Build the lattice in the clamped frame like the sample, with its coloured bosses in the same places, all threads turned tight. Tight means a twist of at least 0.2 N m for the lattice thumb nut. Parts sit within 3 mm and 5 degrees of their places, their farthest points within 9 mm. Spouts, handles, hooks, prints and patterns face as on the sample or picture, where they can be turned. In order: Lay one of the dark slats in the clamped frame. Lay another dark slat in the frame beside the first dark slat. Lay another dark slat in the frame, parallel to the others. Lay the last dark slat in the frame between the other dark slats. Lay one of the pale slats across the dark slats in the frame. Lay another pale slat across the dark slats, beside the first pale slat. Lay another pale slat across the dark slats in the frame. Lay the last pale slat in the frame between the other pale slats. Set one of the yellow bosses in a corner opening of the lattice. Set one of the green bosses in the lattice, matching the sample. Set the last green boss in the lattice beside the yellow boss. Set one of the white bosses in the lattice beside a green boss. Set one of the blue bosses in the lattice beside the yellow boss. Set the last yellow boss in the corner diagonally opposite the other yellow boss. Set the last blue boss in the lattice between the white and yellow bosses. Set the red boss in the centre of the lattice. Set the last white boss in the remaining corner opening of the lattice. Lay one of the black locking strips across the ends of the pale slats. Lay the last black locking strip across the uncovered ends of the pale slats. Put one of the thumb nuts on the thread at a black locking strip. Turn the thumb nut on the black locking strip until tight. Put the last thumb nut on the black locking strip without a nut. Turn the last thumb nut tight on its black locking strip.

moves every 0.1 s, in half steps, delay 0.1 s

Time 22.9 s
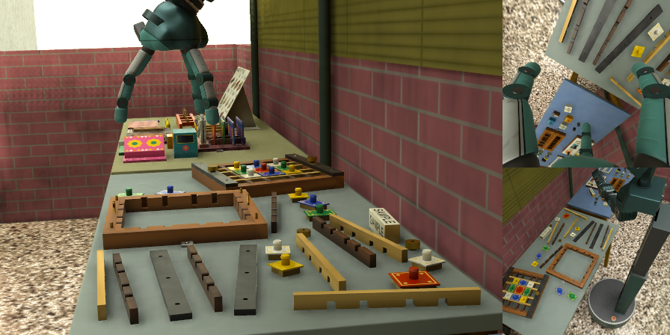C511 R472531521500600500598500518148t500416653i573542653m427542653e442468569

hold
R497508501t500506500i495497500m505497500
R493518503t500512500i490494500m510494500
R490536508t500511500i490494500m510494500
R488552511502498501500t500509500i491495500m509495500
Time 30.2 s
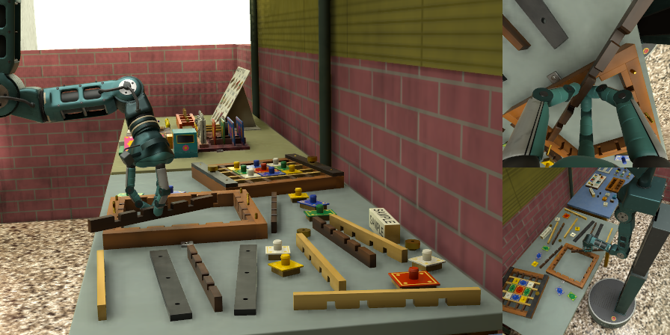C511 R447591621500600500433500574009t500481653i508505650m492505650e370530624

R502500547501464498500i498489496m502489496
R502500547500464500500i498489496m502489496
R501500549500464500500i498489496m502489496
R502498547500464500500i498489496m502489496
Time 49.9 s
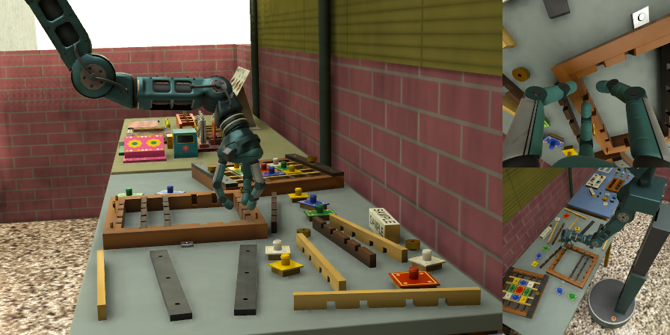C511 R494593633500600500429500571037t500474652i523513652m477513652e418523633

B498500494
R500500500 B495500483
B491500468
R497498498 B487501454
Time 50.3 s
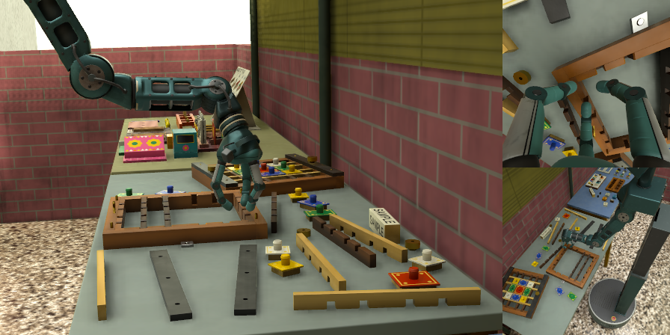C511 R493593629500600500431500572037t500474652i523513652m477513652e416523630

R498498496500502500500 B483501443
R498498496 B480501436
B479501431
B479501427
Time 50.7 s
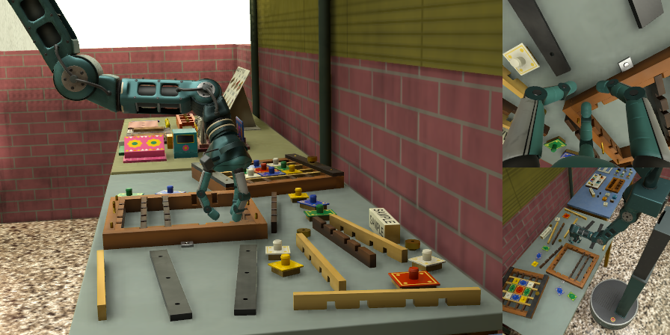C511 R484593604499600500446500584037t500474652i523513652m477513652e409523619

B479501428
B480501432
B482501439
B485501449
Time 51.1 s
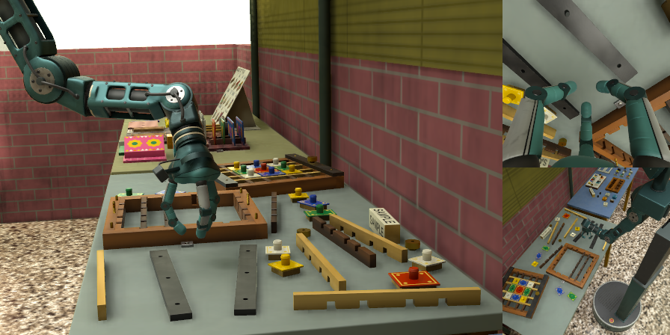C511 R468593578499600500465500594037t500474652i523513652m477513652e398523609

B488501461
B492500474
R503502502 B497500488
B504500496
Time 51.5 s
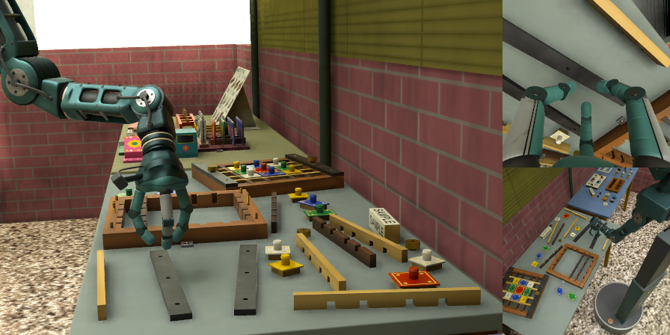C511 R458593566500600500475500597037t500474652i523513652m477513652e393523605

R503500502 B515500497
B527500494
B538500489
R508506496 B548500486
